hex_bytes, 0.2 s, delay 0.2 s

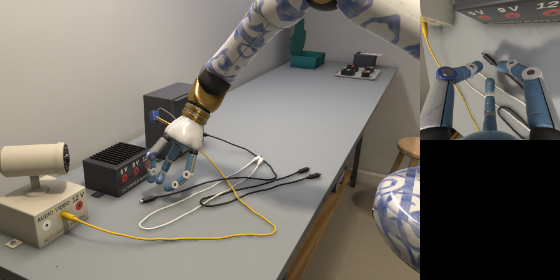R -104 408 806, -47 83 -30, 70 56 45, 28, tips 0 -22 147, 19 11 147, -19 11 147. Base. Camera 455, 0 36 93, 100 -1 0

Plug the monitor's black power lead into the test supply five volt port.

7FC805811800800800CF18008158017E77F780081B7F1803800800800
